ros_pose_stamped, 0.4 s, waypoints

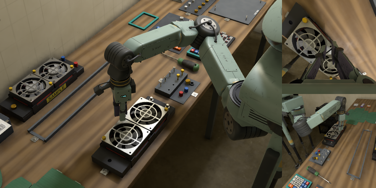R 603 134 97, 0 1 -100, 79 -62 0, 15. Base. Camera 20 813 1025, 43 -59 -68, -80 -60 1
pose: {position: {x: 0.6033, y: 0.1338, z: 0.0968}, orientation: {x: -0.899, y: -0.438, z: -0.002, w: 0.003}}
gripper: {position: 0.0149}
base: {forward: 0.0000, left: 0.0000, turn_left: 0.000}

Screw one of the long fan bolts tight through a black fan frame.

pose: {position: {x: 0.6050, y: 0.0478, z: 0.0968}, orientation: {x: -0.674, y: -0.739, z: 0.001, w: -0.003}}
base: {forward: 0.0001, left: 0.0004, turn_left: 0.000}
